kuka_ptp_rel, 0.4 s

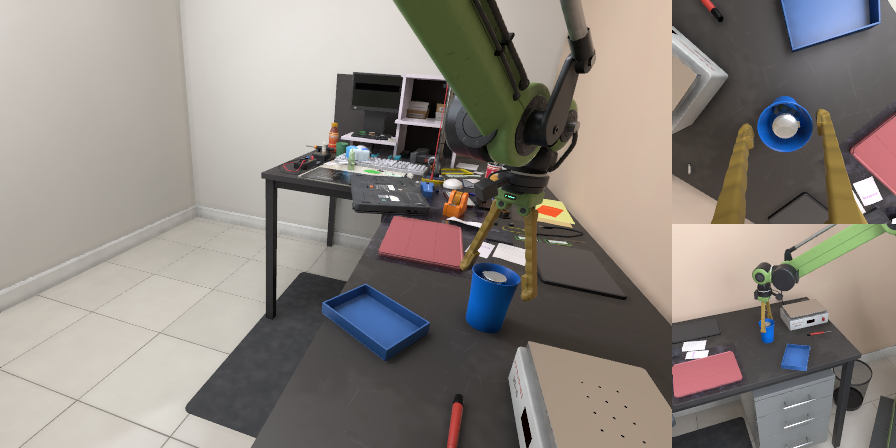R joints 81 46 123 1 90 -1, 182 -834 94, 0 0 -100, 98 18 0, 96. Torso joints 182. Camera -157 -332 385, 81 -45 -37, -46 -89 7

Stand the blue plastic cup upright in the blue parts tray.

PTP_REL {A1 -0.03, A2 0.11, A3 0.18, A4 -0.07, A5 -0.03, A6 0.04}
GRIP(67.5)
